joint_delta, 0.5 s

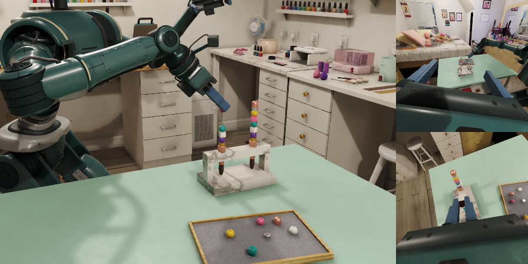R joints 78 69 -67 117 -107 63 26, 519 -252 213, 63 28 -73, 40 -92 0, 13. L joints 48 55 1 94 -51 82 -49, 450 288 421, 27 -96 -10, -94 -24 -22, 110. Torso joints 303. Base. Camera 569 -1219 470, -11 94 -32, 99 11 0

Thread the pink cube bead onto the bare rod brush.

R458507484505461456508496 B500500500
